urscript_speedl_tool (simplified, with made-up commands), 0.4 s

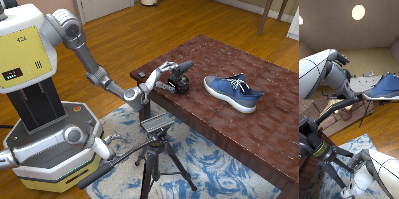R -138 869 630, 63 50 60, 48 36 -80, 74, tips 11 6 134, 25 96 136, 7 96 136, -11 96 131. L 110 714 927, 95 22 22, -10 89 -44, 104, tips 9 10 133, 25 -112 135, 6 -113 135, -12 -113 131. Camera 1331, -1 68 73, 100 2 0

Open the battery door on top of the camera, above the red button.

right: speedl(in_tool([0.000, 0.000, 0.000, 0.00, 0.00, 0.00]), a=5)
right: rq_move(73)
right: set_thumb([0.000, 0.000, 0.000])
right: set_index([0.000, 0.000, 0.000])
right: set_middle([0.000, 0.000, 0.000])
right: set_ring([0.000, 0.000, 0.000])
left: speedl(in_tool([-0.016, -0.014, 0.060, 0.00, 0.00, 0.00]), a=5)
left: rq_move(0)
left: set_thumb([0.000, 0.000, 0.000])
left: set_index([0.000, 0.000, 0.000])
left: set_middle([0.000, 0.000, 0.000])
left: set_ring([0.000, 0.000, 0.000])
